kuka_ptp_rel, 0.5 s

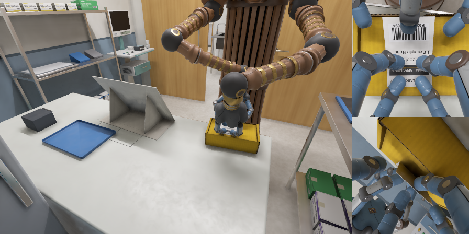R joints 18 79 -128 125 7 -103 32, 610 -12 104, 86 -5 -50, 3 100 -5, 100, tips 0 -60 179, 18 3 181, 0 60 179, -13 1 177. L joints 10 73 -87 56 95 -101 5, 689 -5 91, -47 -2 -88, -66 68 33, 28, tips 0 25 179, 25 0 179, 1 -23 178, -23 1 178. Torso joints 372. Base. Camera 1375 43 549, -78 -35 -52, -38 92 -4

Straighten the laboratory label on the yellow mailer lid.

R: PTP_REL {A1 0.01, A2 0.01, A3 0.01, A4 -0.03, A5 0.01, A6 0.05, A7 -0.01}
R: GRIP(99.2)
R: SET_index({index_x -0.2, index_y -0.1, index_z 1.3})
R: SET_ring({ring_x -4.9, ring_y 0.0, ring_z 0.8})
L: PTP_REL {A1 -0.05, A2 0.00, A3 0.00, A4 -0.10, A5 0.00, A6 -0.01, A7 -0.06}
L: GRIP(35.6)
L: SET_middle({middle_x -1.2, middle_y -2.3, middle_z 0.7})
L: SET_ring({ring_x -1.0, ring_y -1.3, ring_z 0.6})
